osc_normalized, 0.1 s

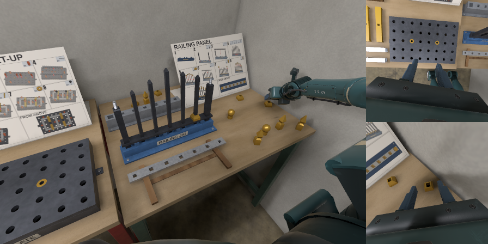R 524 -726 62, 62 -38 -69, -52 -85 0, 52. L 387 273 313, 33 -6 -94, -17 -99 0, 45. Base. Head -27 41. Camera 105 -38 508, 67 -34 -66, -45 -89 0

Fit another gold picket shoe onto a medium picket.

[0.000, 0.000, 0.000, 0.000, 0.000, 0.000, 0.05, 0.000, 0.000, 0.000, 0.000, 0.000, 0.000, 0.18, 0.000, 0.000, 0.000, 0.000, 0.000]
